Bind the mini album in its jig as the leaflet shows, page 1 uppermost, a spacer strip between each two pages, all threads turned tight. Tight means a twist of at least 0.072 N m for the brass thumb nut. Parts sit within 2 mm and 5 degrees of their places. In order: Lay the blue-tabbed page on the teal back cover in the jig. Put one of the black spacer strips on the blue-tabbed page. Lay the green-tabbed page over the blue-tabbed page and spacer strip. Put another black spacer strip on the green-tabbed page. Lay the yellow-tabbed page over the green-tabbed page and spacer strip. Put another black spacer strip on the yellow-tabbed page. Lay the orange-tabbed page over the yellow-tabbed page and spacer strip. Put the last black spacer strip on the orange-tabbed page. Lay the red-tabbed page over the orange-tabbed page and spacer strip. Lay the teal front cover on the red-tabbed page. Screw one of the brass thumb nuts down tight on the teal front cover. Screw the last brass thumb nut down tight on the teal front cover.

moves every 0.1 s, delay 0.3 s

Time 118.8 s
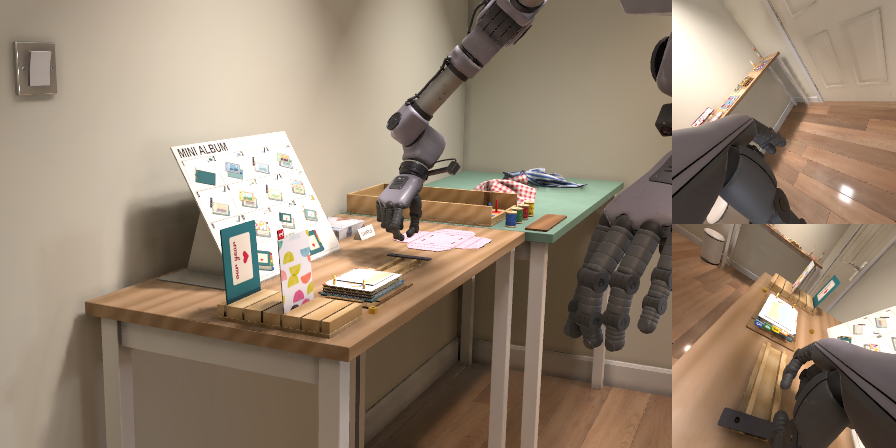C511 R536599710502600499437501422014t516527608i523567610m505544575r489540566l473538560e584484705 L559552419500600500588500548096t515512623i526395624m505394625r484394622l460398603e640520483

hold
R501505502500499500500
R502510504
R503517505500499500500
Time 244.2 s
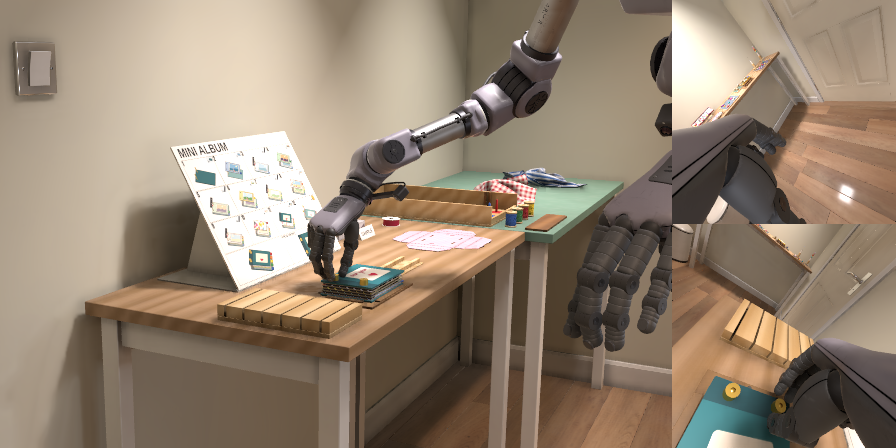C511 R500599642496600498436496423021t515529624i522565626m505565625r489540566l473537559e589517679 L559552419500600500588500548096t515512623i526395624m505394625r484394622l460398603e640520483

R497499500499441498500t500504499i500497499
R498500500499443498500t500501500
R499500498499452498500t500504500i500495500m500496500
R500499498500461498500m500495500
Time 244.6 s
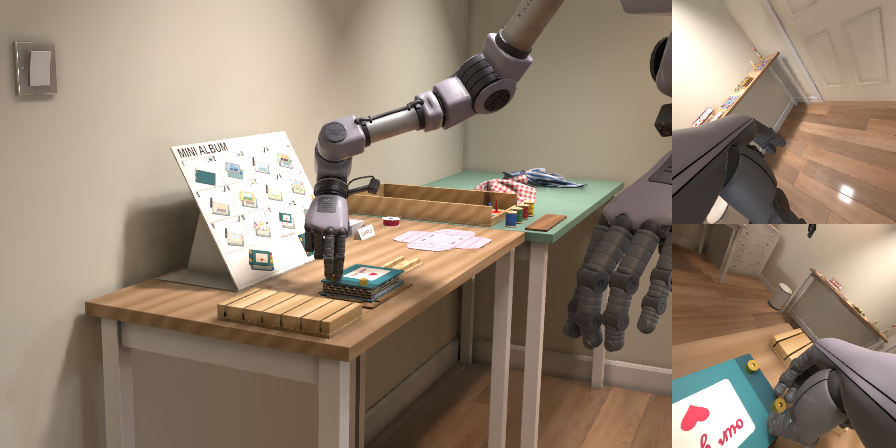C511 R500599643498600496505497400020t515530624i522564626m505565625r489540566l473537559e571515673 L559552419500600500588500548096t515512623i526395624m505394625r484394622l460398603e640520483

R501499498501479498500t500504500i500496500
R501499498501492498500t500504500i500500499m500495500
Rt499500500m500495500
Ri500501500m500495500
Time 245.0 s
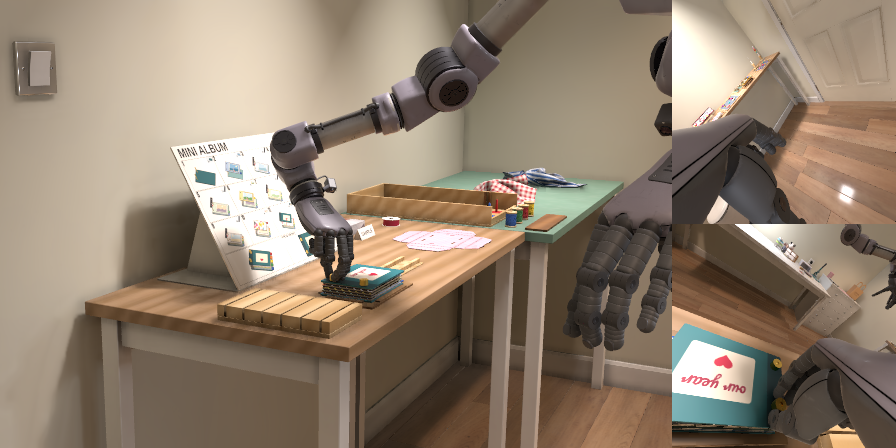C511 R499600642502600496564495424012t515533624i522560626m505560625r489540566l473537559e549513650 L559552419500600500588500548096t515512623i526395624m505394625r484394622l460398603e640520483

R500500500t500505499i500498500m500499499
Rt501511497i500495499m500499498r500500498l500501498
R499500500500508500500t501508498i500497499m500500498r500500497l500500497
R500501500500522500500m500498499
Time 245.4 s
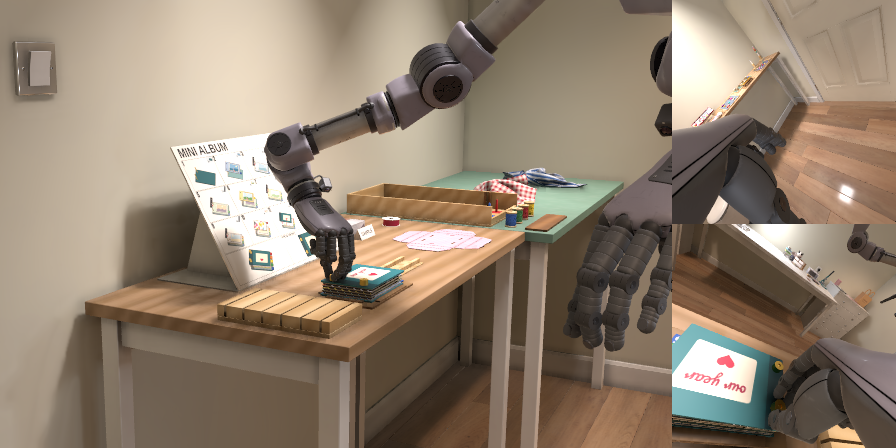C511 R500599642503600496567495426012t515532625i522561625m505557626r489540566l473537559e546511646 L559552419500600500588500548096t515512623i526395624m505394625r484394622l460398603e640520483

R501501501500537501500i500497499r500500497l500500498
R501500500500549501500t501507498i500496499m500497499r500500497l500500498
R502500499499557501500t501507498i500495499m500496498l500500498
R501500499498560501500t501508498i500494499m500495498r500500497l500500498
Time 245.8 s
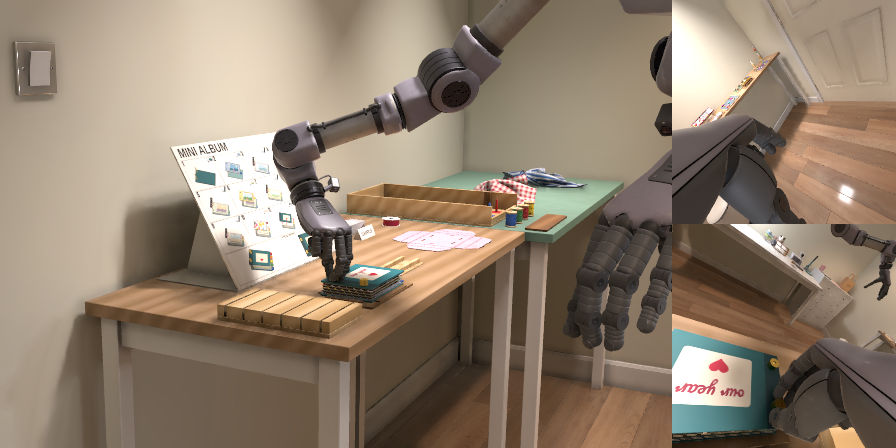C511 R499600643502600497549496413009t515535624i522560625m505558625r489540563l473537557e550513651 L559552419500600500588500548096t515512623i526395624m505394625r484394622l460398603e640520483

R501500499498555501500t501509497l500501498
R501500499499549501500t501510497r500501497l500501498
R500500499499543501500l500501498
R500500499499540502500
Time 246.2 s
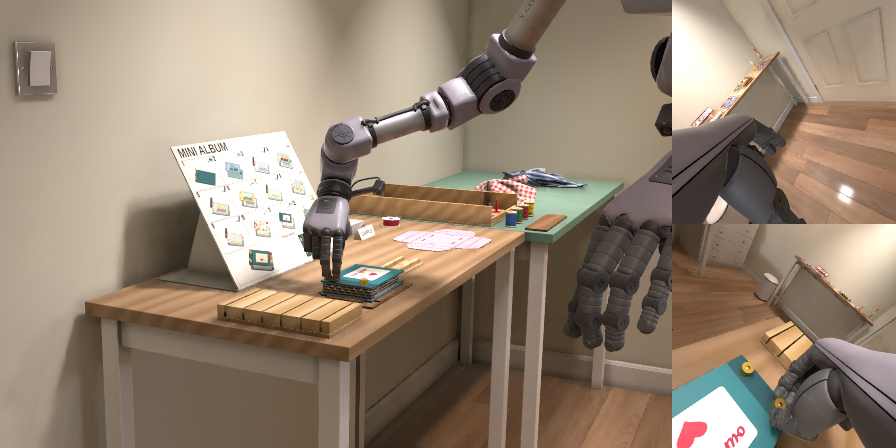C511 R500600642499600497470496405009t515535624i522559625m505558625r489540559l473538554e573515675 L559552419500600500588500548096t515512623i526395624m505394625r484394622l460398603e640520483

R500500499500541502500r500501499l500501499
R499500499500540501500
R499500499500541501500
R499500499501543501500r500501499l500501499
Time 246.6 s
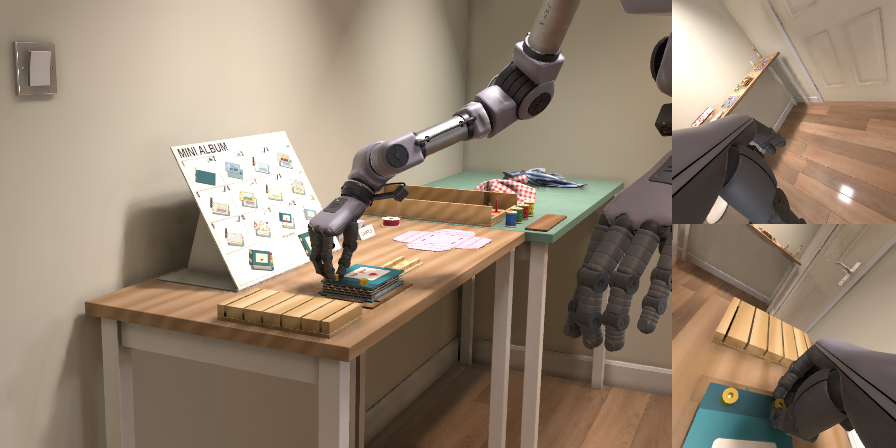C511 R500600642497600497420496440009t515535624i522559626m505558625r488541557l473539552e590518678 L559552419500600500588500548096t515512623i526395624m505394625r484394622l460398603e640520483

R499500499501545501500
R498501499501550501500
R498501500501556501500
R498500500501560501500
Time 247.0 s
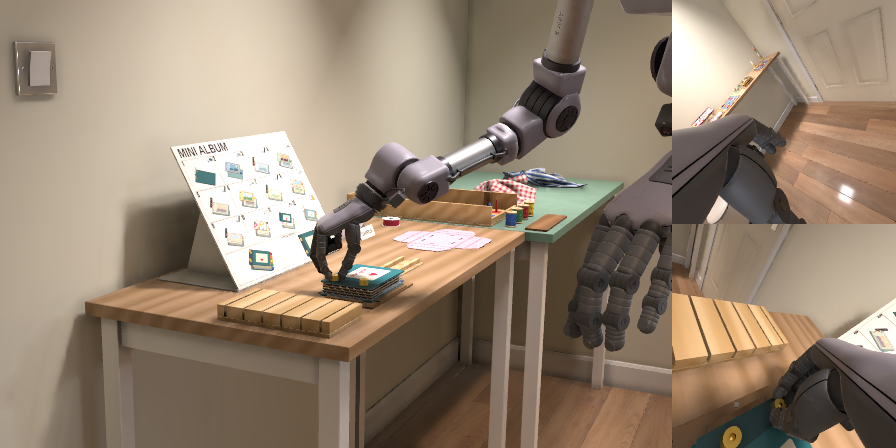C511 R500600642496600499400496497009t515535624i522559626m505558625r488542556l472540551e600526667 L559552419500600500588500548096t515512623i526395624m505394625r484394622l460398603e640520483

R498500500501561500500
R498500500501560499500
R498500500501559499500
R498500500501561499500
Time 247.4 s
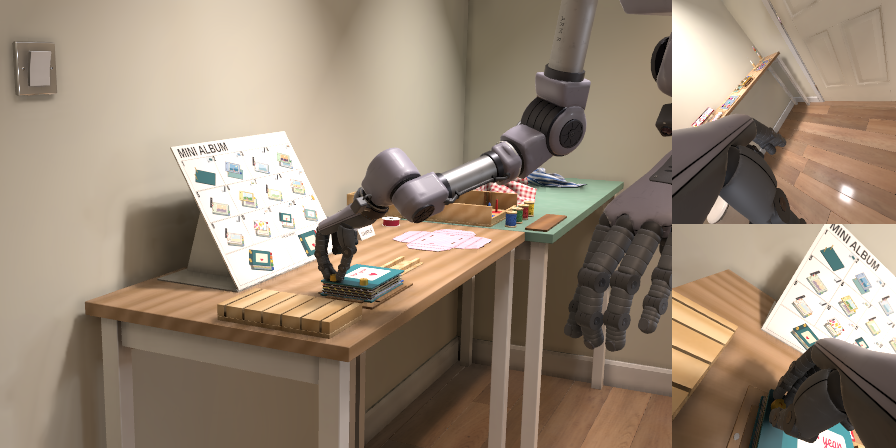C511 R500600642496600502430495571008t515535624i521559626m505557625r488543556l472540551e597533649 L559552419500600500588500548096t515512623i526395624m505394625r484394622l460398603e640520483

R499500501501561499500
R499499501501559499500
R499499501501559498500t502508498i500496499m500497499
R500499501500551498500t501503499i500499499m500499499
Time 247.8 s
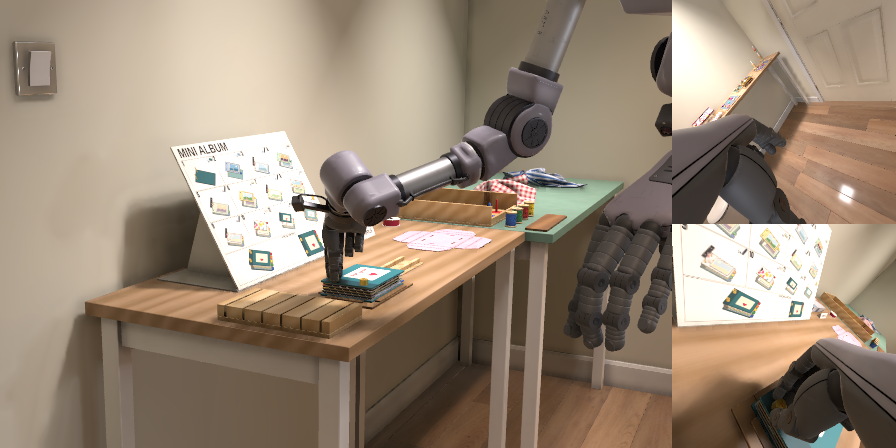C511 R499600642499600504508496600009t514535624i521559625m505558625r488543556l472540551e578532632 L559552419500600500588500548096t515512623i526395624m505394625r484394622l460398603e640520483

R500499501500539499500t500499500i500501500m500501500
R501498501500511499500
R500497500500482499500t500499500i500501500
R501499499500460499500t500499500i500501500m500500499
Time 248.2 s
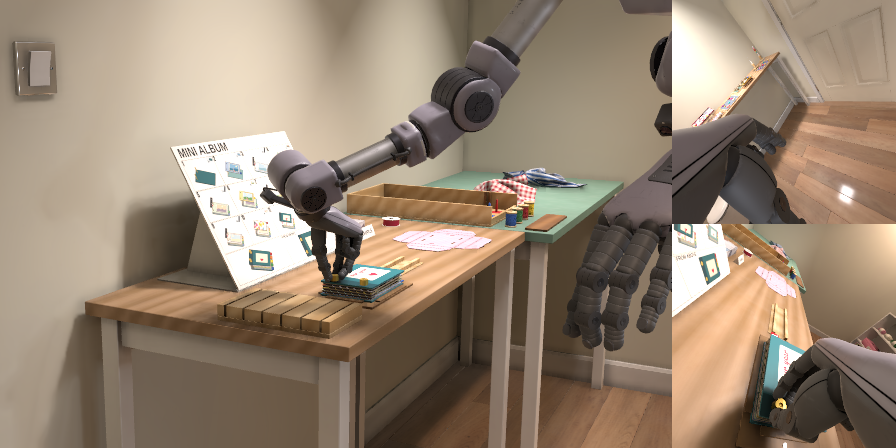C511 R499600642503600503576496565010t514534624i522559625m505558625r488543556l472540551e554520624 L559552419500600500588500548096t515512623i526395624m505394625r484394622l460398603e640520483

R501499499500447500500t500497500i500503500m500502500
R501499499500442500500t500496500i500505500m500506500r500499502l500499502
R501500499501440500500r500499505l501498505
R500500499501441501500r500499505l501498506
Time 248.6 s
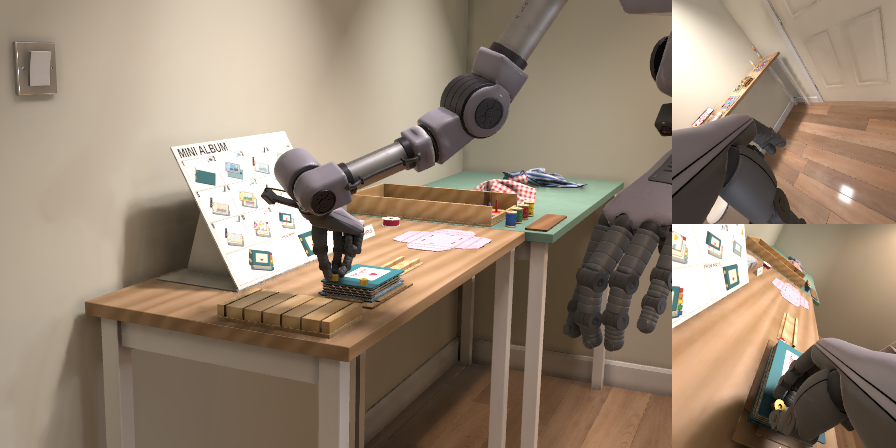C511 R499599642502600504552495585012t514533624i522560625m505559625r488543556l472540551e558523625 L559552419500600500588500548096t515512623i526395624m505394625r484394622l460398603e640520483

R501500500500440501500t501499500m500501500r500499505l500498505
R501500501500440501500r500499505l500499504
R500500500500441501500r500499505
R500499500500441501500
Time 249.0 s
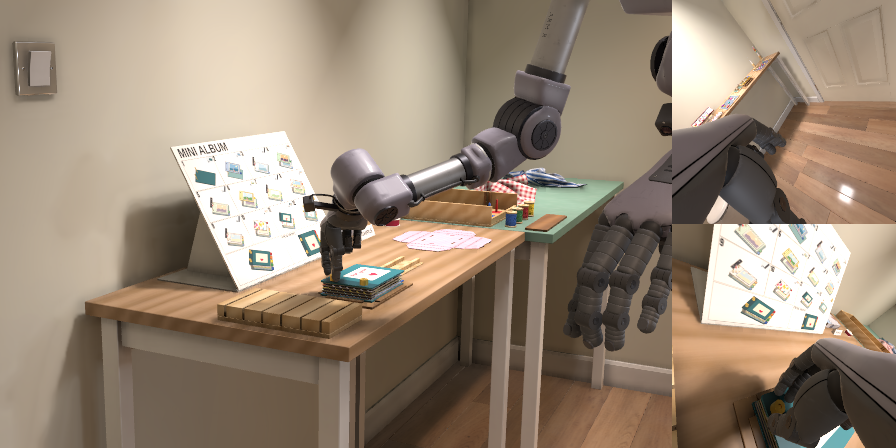C511 R499599642499600505468495595021t514529624i522565625m505565625r488541560l473538556e582533634 L559552419500600500588500548096t515512623i526395624m505394625r484394622l460398603e640520483

R501499501500441500500
R501499501499446500500l500500501
R500499501499450501500
R499499501499455501500
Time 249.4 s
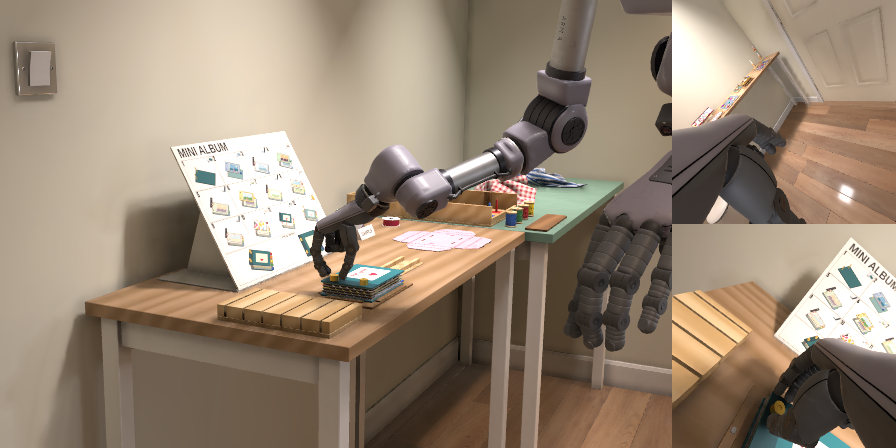C511 R499599642496600503407495536021t515529624i522565625m505565625r489540566l473537559e599532653 L559552419500600500588500548096t515512623i526395624m505394625r484394622l460398603e640520483

R499500502499457500500
R499500502499460500500
R499499501499460500500
R499499501500460499500
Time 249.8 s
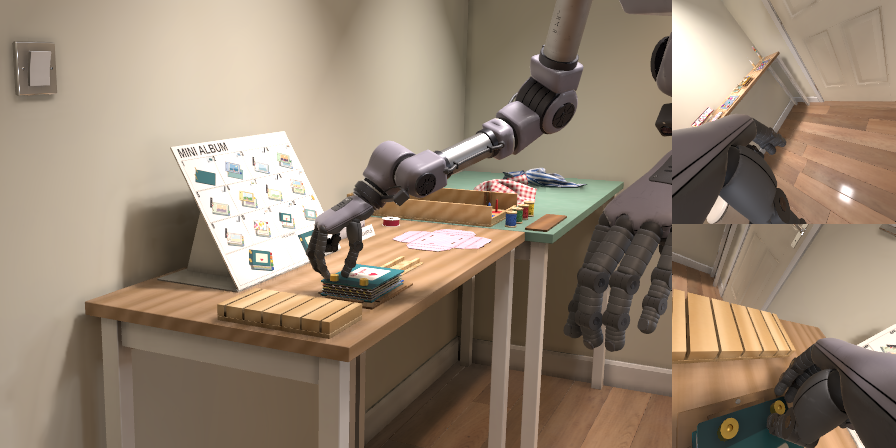C511 R500599642495600499406495467021t515529624i522565625m505565625r489540566l473537560e599524670 L559552419500600500588500548096t515512623i526395624m505394625r484394622l460398603e640520483

R499499501500458499500
R498499501499456499500
R498499501499449499500
R497498501499443499500t500501500
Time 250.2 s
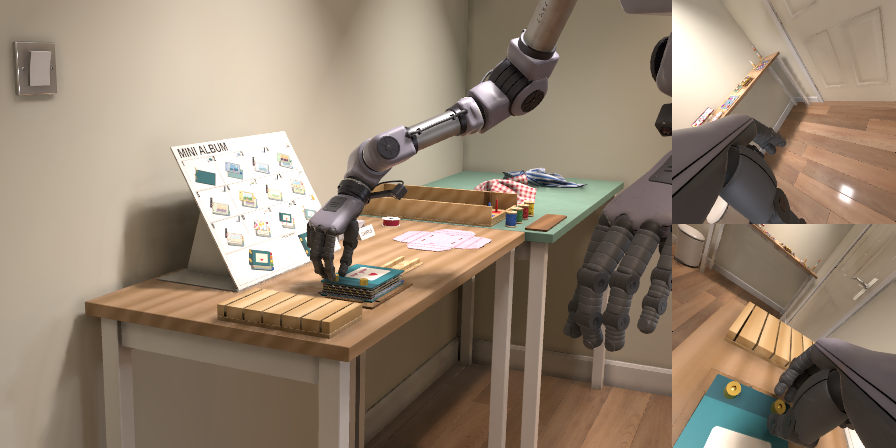C511 R500599642497600498441496420021t515529624i522565625m505565625r489540566l473537560e587516680 L559552419500600500588500548096t515512623i526395624m505394625r484394622l460398603e640520483

R497499500499441499500t500505499i500497500m500498500r500500499l500500499
R498500499500444499500t500501500i500499500m500499500r500499500l500501500
R499500498500455498500t500502500i500499500r500499500
R501500499500468498500t500499500m500499500r500500501
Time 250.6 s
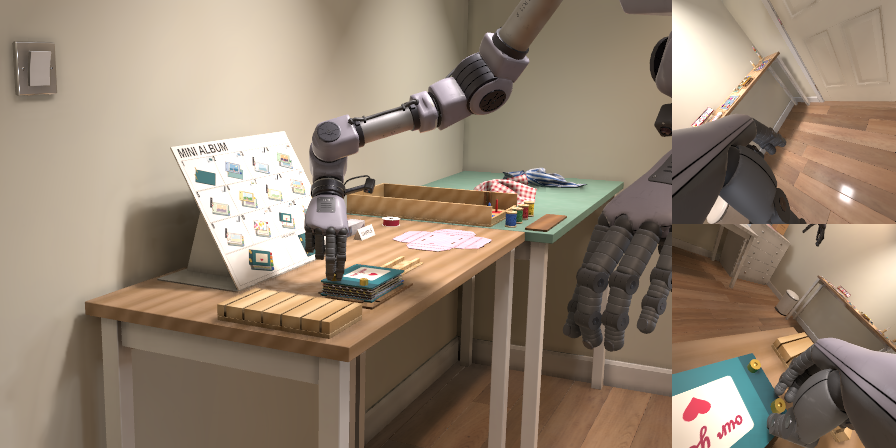C511 R500599643499600496514496401021t515529624i522565625m505565625r489540566l473537560e568515671 L559552419500600500588500548096t515512623i526395624m505394625r484394622l460398603e640520483

R500498498501485499500
R501499500501495499500t500499500l500499500
hold
hold
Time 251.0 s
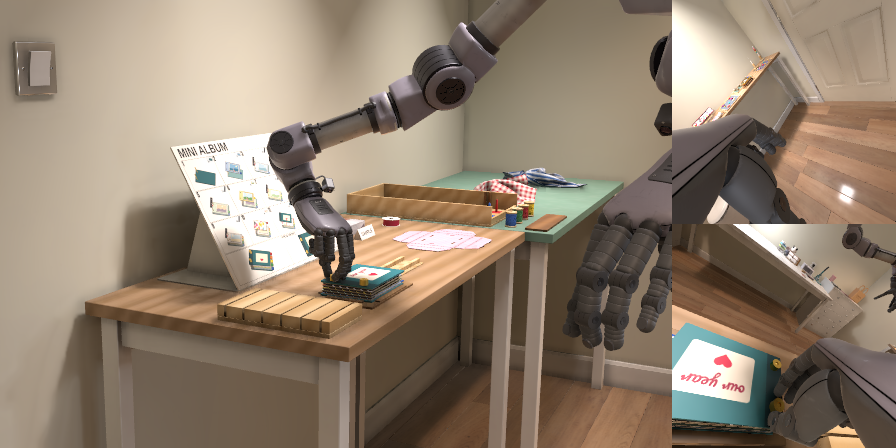C511 R499599642502600495565495424018t515531624i522563625m505564625r489540566l473538560e547512649 L559552419500600500588500548096t515512623i526395624m505394625r484394622l460398603e640520483

hold
R501503500
R500505500
hold
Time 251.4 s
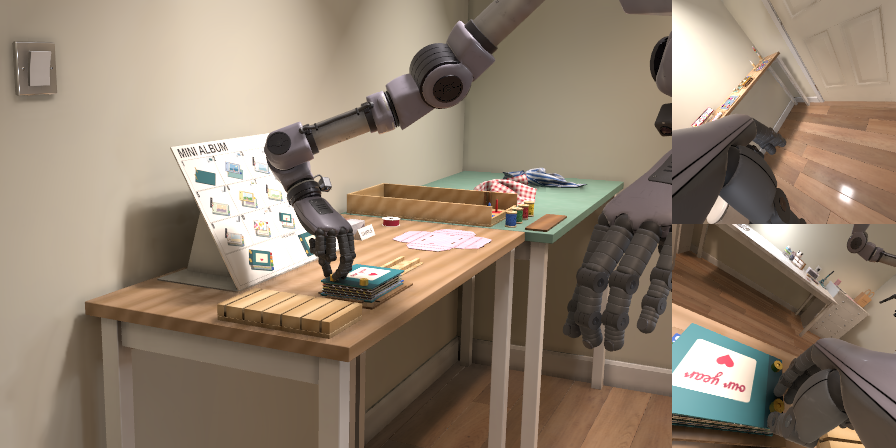C511 R500599642503600496566495425018t515530624i522563625m505563625r489540566l473537560e546511647 L559552419500600500588500548096t515512623i526395624m505394625r484394622l460398603e640520483

hold
hold
R502501498t498497501
R502500498t498498501i500498500m500499500
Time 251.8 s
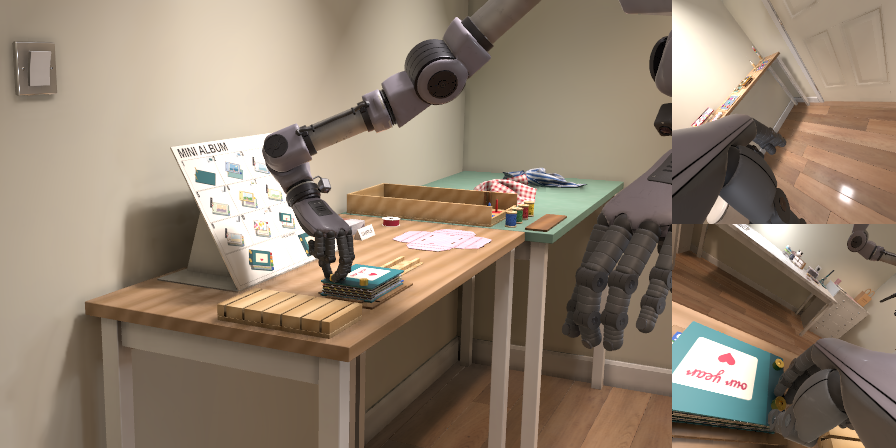C511 R499600643503600496566495425016t516532624i522563625m505563625r489540566l473537560e543509645 L559552419500600500588500548096t515512623i526395624m505394625r484394622l460398603e640520483

R502500499t499502501i500495500m500495500
Rt499504500
Rt499505500i500495500m500495500
Rt500505500i500499500m500495500
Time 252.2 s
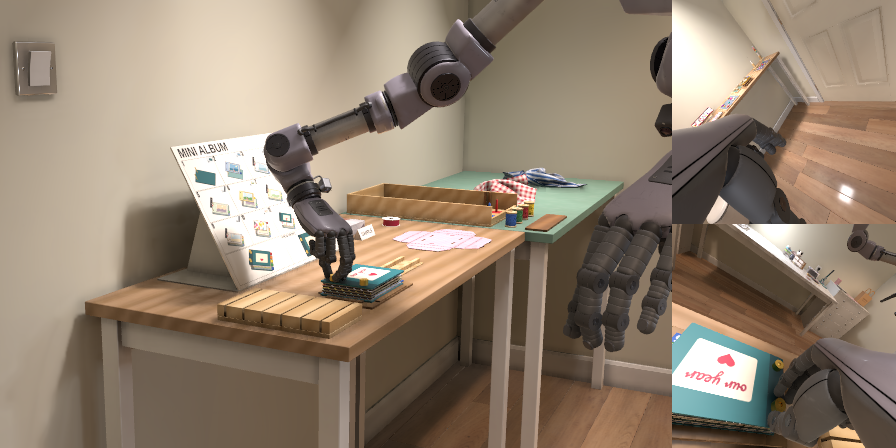C511 R499600643503600497566495425016t516531624i522563625m505563625r489540566l473537560e545510645 L559552419500600500588500548096t515512623i526395624m505394625r484394622l460398603e640520483

Rt500502499i500498499m500499499
Rt501506497i500496498m500498498r500500498l500501499
Rt501510496i499493498m500496497r500500497l500500497
Ri500494498
Rr500500497l500500497
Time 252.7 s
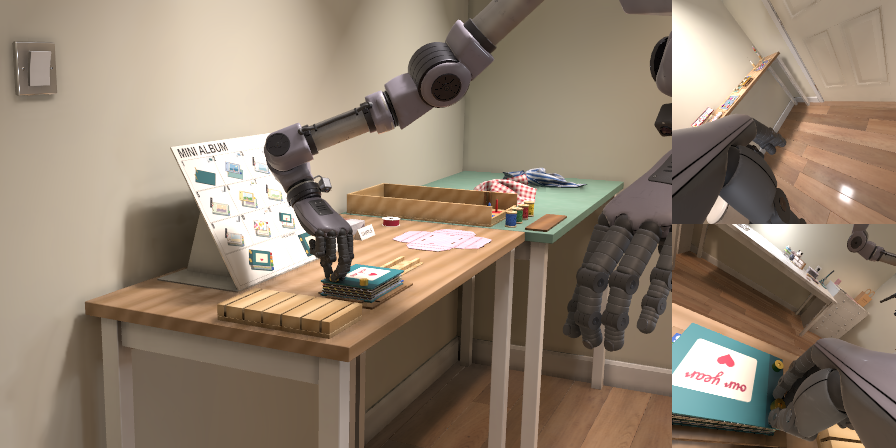C511 R499600643503600496566495425011t515534625i522560626m505558625r489540566l473537560e545511646 L559552419500600500588500548096t515512623i526395624m505394625r484394622l460398603e640520483

Rm500497499r500500497l500500498
Rl500500498
Rr500500497l500500498
R500500500500502500500
R501501500500514500500r500501497l500501498
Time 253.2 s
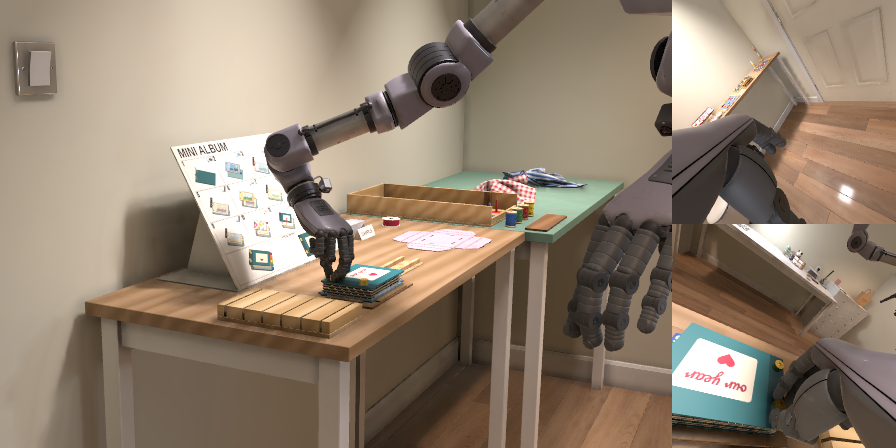C511 R500600642503600496566495425009t515534624i521558625m505558625r489540562l473538556e545511646 L559552419500600500588500548096t515512623i526395624m505394625r484394622l460398603e640520483

R501501500500529500500
R502501501500544500500
R502501500499554501500t502509498r500501498l500501498
R503500499499558501500
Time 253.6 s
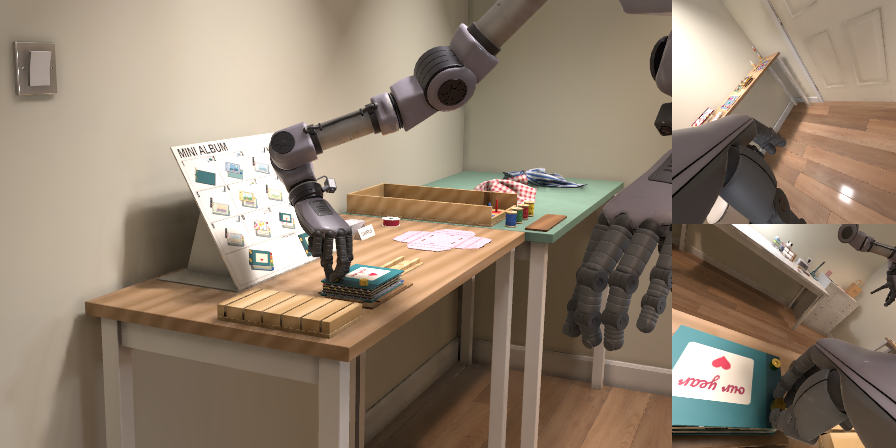C511 R499600642502600496555496417009t514535624i521559625m505558625r488541559l473538553e548512649 L559552419500600500588500548096t515512623i526395624m505394625r484394622l460398603e640520483

R502501499499558500500
R502501499498552501500
R501501499498545502500t503508498m500496498r500501499l500501499
R501501499499542501500
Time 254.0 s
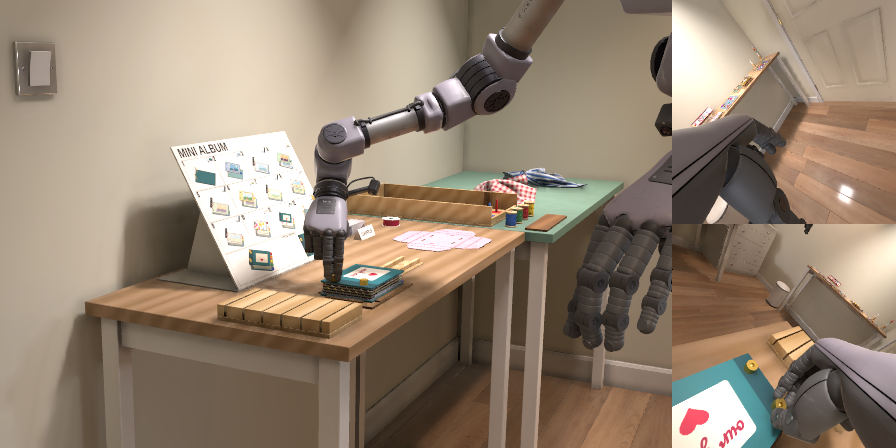C511 R500600642499600497480497402008t514535624i521558625m505558625r488542556l472539551e570515672 L559552419500600500588500548096t515512623i526395624m505394625r484394622l460398603e640520483

R501501499500541501500
R500501499500541502500
R500500498500541502500
R500500498500541501500
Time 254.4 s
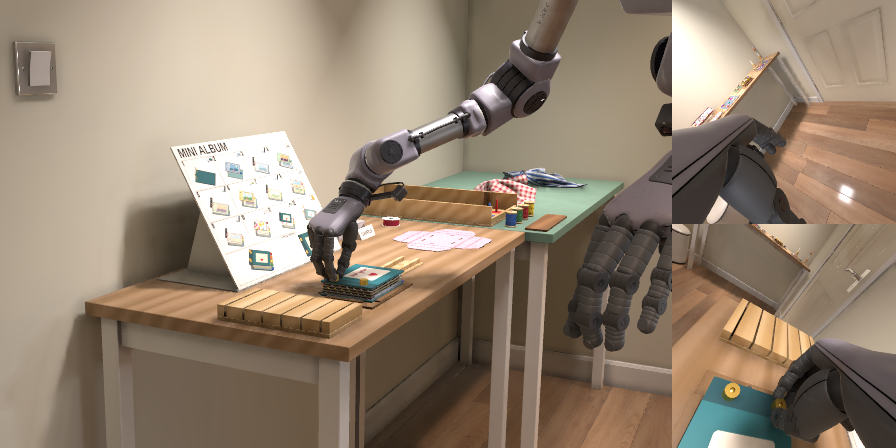C511 R500600642497600497425496435008t514535624i521559625m505558625r488543555l472540550e588517679 L559552419500600500588500548096t515512623i526395624m505394625r484394622l460398603e640520483

R499501499500543501500
R499501499500547501500
R499501499501554501500
R498501500501559501500t504508498
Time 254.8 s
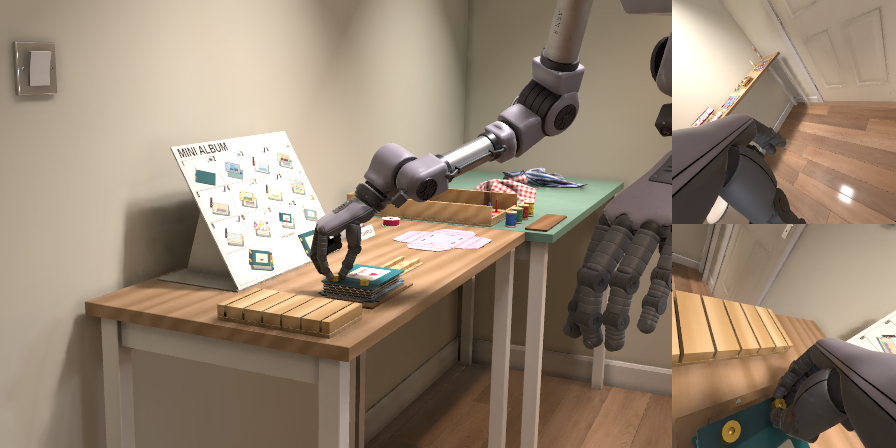C511 R500600642496600499401496488008t514535624i521559625m505558625r488543555l472540550e599525669 L559552419500600500588500548096t515512623i526395624m505394625r484394622l460398603e640520483

R498501500501559500500
R499502500501561500500
R499502500501560500500
R499502500501561500500
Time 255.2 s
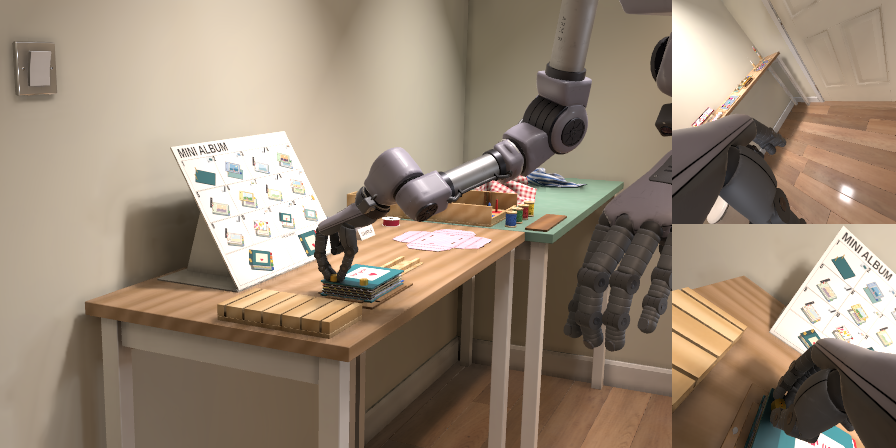C511 R500600642496600502422496562008t514535624i521559625m505557624r488543555l472540550e599532652 L559552419500600500588500548096t515512623i526395624m505394625r484394622l460398603e640520483

R499502501501559499500
R499502501501560498500
R500501501501560498500
R501501501501556499500
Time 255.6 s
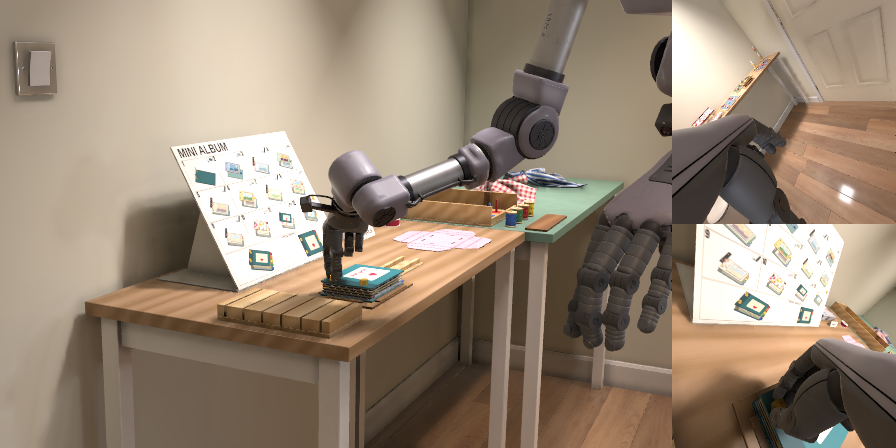C511 R499600642498600504498496600008t515535624i521558625m505557624r488543555l472540550e581532633 L559552419500600500588500548096t515512623i526395624m505394625r484394622l460398603e640520483

R501500501501547499500
R501500501500532499500
R501500500500516499500
R502500500
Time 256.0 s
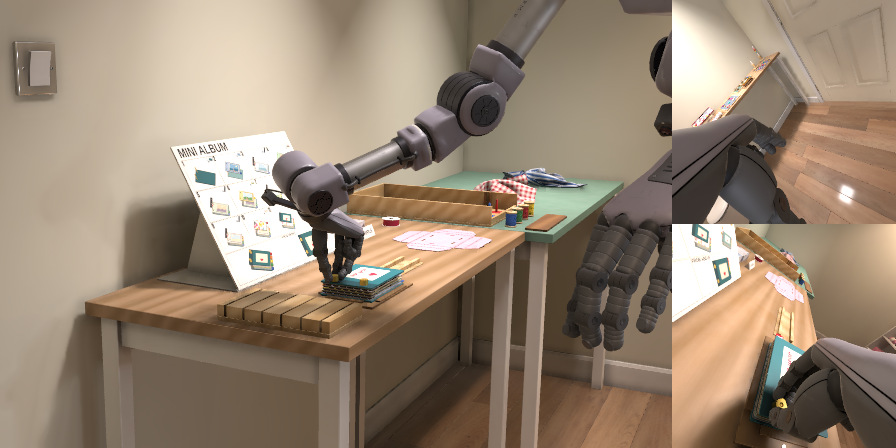C511 R499600642502600504572496570007t515535624i521558625m505557624r488543555l472540550e556522625 L559552419500600500588500548096t515512623i526395624m505394625r484394622l460398603e640520483

Rt505510497i500496499m500498500
hold
Rt503506499i500498500m500499500
Rt500501500i500499500m500500499
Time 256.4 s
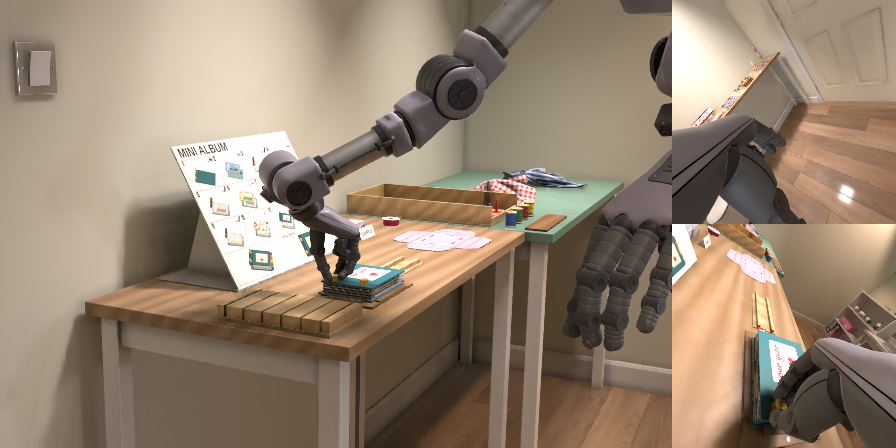C511 R499600642504600503585495553008t514534624i521558625m505557624r488543555l472540550e547515623 L559552419500600500588500548096t515512623i526395624m505394625r484394622l460398603e640520483

Rt500499500i500501500
Rm500501500
Rt500499499i500502499m500502500
Rt500499500
Rt500495500i500505500m500505500
Rt500495500m500504500
Rt500495500i500502500
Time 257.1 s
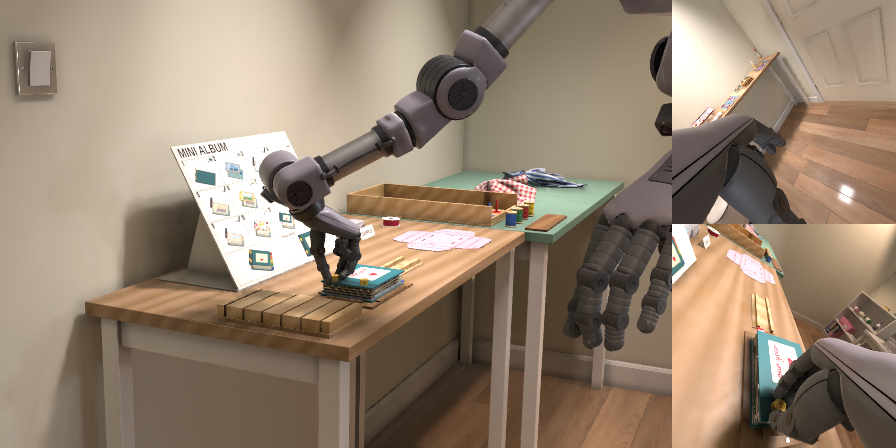C511 R500600642504600503585495553012t514532624i522560625m505559624r488543555l472540550e547515623 L559552419500600500588500548096t515512623i526395624m505394625r484394622l460398603e640520483

hold
R499499500500492500500t500499500r500500501
R499497500500476500500t500501500i500501501m500501501r500498505l500499504
R500497499500461500500r500497506l501497505
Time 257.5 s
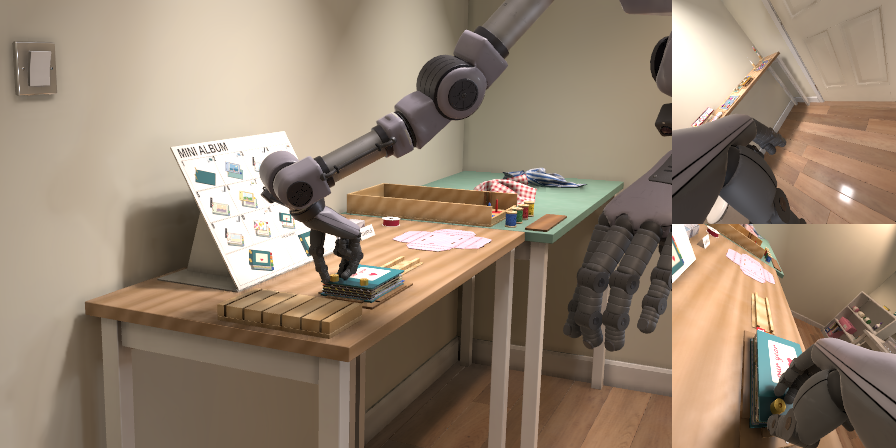C511 R500600642504600503585495553021t514527624i522563625m505563624r488543555l472540550e547515623 L559552419500600500588500548096t515512623i526395624m505394625r484394622l460398603e640520483

R501498499500449500500t501502500m500502501r500497507l501498506
R501499499500443500500i500501500r500499506l500499505
R501500499500441500500l500500504
R501500500500440501500
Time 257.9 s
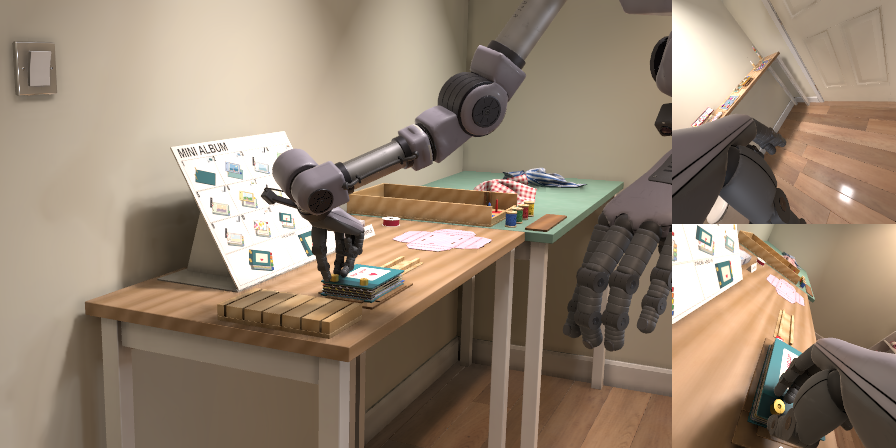C511 R499599642503600504556495583021t514528624i522564625m505564625r489540560l473538554e557522625 L559552419500600500588500548096t515512623i526395624m505394625r484394622l460398603e640520483

R501500500500441501500r500500501
R501500500501440501500
R500500500500441501500
R500500500499440501500t500502500i500499500m500499500
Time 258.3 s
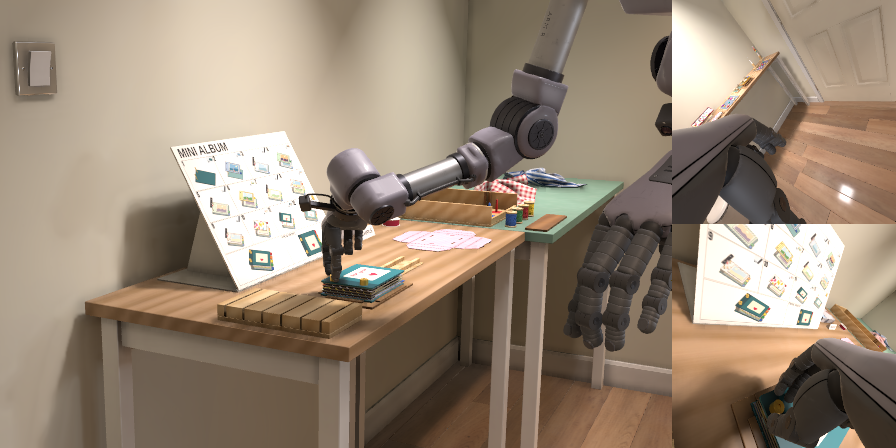C511 R499599642499600505474495596021t515529624i522565625m505565625r489540565l473538559e581532633 L559552419500600500588500548096t515512623i526395624m505394625r484394622l460398603e640520483

R501500500499440501500t500506499i500497499m500497499r500501499l500500499
R501500500499443501500t500501500i500499500m500499500r500500501l500500501
R500500500499451501500r500500501
R499500500499464501500r500500501l500500501
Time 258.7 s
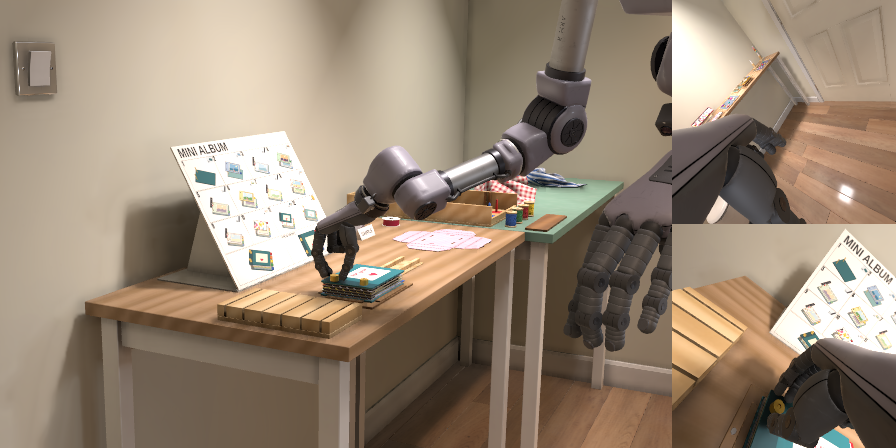C511 R500599642496600503409495542020t515530624i522565625m505564625r489540566l473538559e598532651 L559552419500600500588500548096t515512623i526395624m505394625r484394622l460398603e640520483

R499500500499482501500
hold
hold
hold
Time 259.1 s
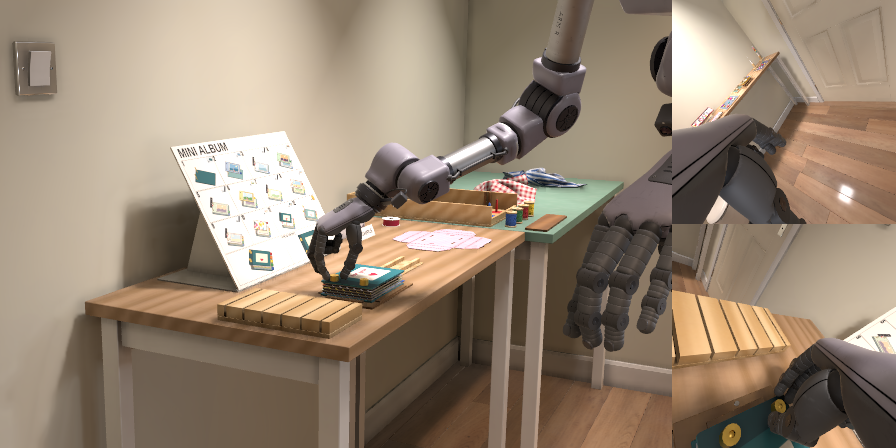C511 R500599642495600500402495481018t515531624i522564625m505564625r489540566l473538560e600526668 L559552419500600500588500548096t515512623i526395624m505394625r484394622l460398603e640520483

hold
R500501501t500502500i500498500m500498500
Rt500505500i500495500m500495500
hold
Rt500505500i499495500m500495500
Rt500499500i499495500m500495500
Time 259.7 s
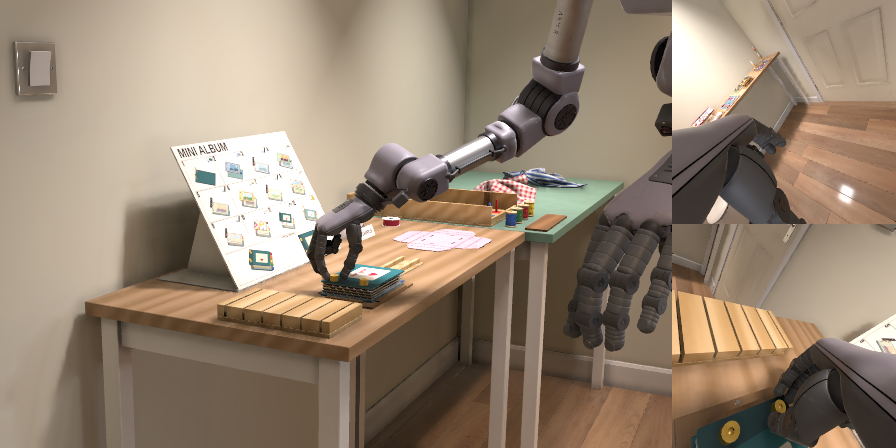C511 R500600642494600499402494479018t515531624i522564625m505563625r489540566l473538560e600525669 L559552419500600500588500548096t515512623i526395624m505394625r484394622l460398603e640520483

Rt500501500i500499500m500499500
Rt500506498i500498499m500499499r500500499l500500499
Rt501512496i500497498m500498498r500500497l500500497
Rt501513496i500495498m500496498
Rt501511497r500500497
